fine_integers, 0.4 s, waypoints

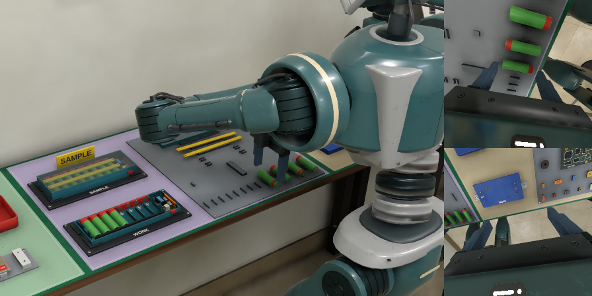R 313 -322 221, -1 -1 -100, -1 -100 1, 110. L 281 56 39, -1 0 -100, -100 1 1, 75. Base. Camera -739 1025 934, 67 -54 -52, -60 -80 5
31315,-32159,22068,31322,-153,-114,11000,28137,5629,3851,22133,-22267,-106,7476,0,0,0

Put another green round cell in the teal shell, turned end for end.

31314,-32156,22063,31322,-153,-115,11000,28126,5670,2591,22130,-22277,-103,7476,13,-1,-4
